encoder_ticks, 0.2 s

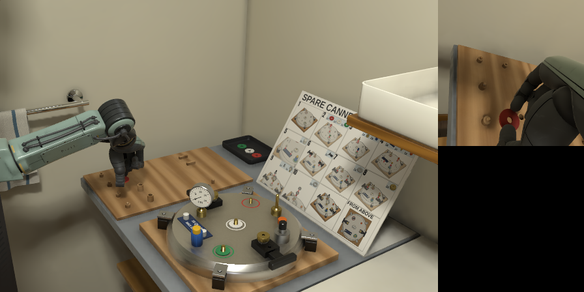R joints 56 -14 120 33 -87 -60, 354 -195 62, 1 0 -100, 99 12 1, 12, tips 22 33 129, 23 76 131, 8 53 82, -13 50 73. Torso joints 725. Base. Camera -766 -605 696, 90 13 -41, 15 -99 3
2688,1886,3410,2420,1059,1371,12,22,33,129,23,76,131,8,53,82,-13,50,73,725,0,0,2048

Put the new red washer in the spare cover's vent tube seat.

2740,1946,3413,2436,977,1365,0,22,36,128,24,72,130,8,53,81,-13,50,72,725,0,0,2048
